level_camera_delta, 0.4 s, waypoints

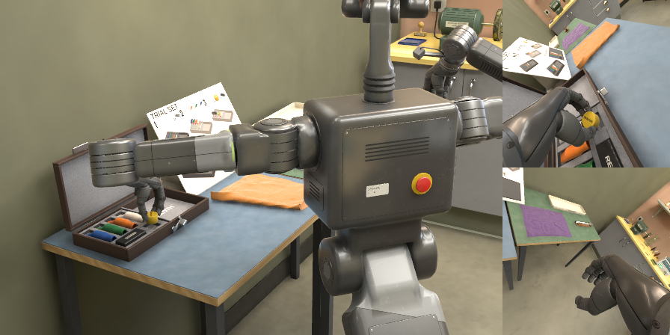R 503 580 1890, 0 100 1, -12 -1 99, 36, tips 15 21 125, 21 72 125, 4 73 125, -12 73 122, -27 75 109. L -283 795 1658, -1 100 0, -52 0 -85, 26, tips 15 -26 124, 24 -67 125, 6 -66 125, -10 -43 56, -22 -42 50. Base. Camera 862, -1 37 93, 100 2 0

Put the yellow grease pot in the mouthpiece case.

R500500500500500500500t500500500i500499500r500500500l500500500 L500510501500500500485t503475492i498513496m500511496r500501501l501500500 B500500500
